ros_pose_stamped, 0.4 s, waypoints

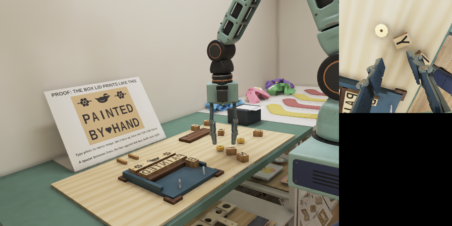R 383 -10 79, 1 1 -100, -83 -55 -1, 48. Base. Camera -134 728 379, 70 -68 -22, -71 -70 -8
pose: {position: {x: 0.3829, y: -0.0096, z: 0.0789}, orientation: {x: -0.881, y: 0.474, z: -0.002, w: 0.004}}
gripper: {position: 0.0481}
base: {forward: 0.0000, left: 0.0000, turn_left: 0.000}

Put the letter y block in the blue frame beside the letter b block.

pose: {position: {x: 0.3772, y: -0.0435, z: 0.0729}, orientation: {x: -0.913, y: 0.407, z: -0.001, w: -0.001}}
base: {forward: 0.0001, left: 0.0000, turn_left: 0.000}
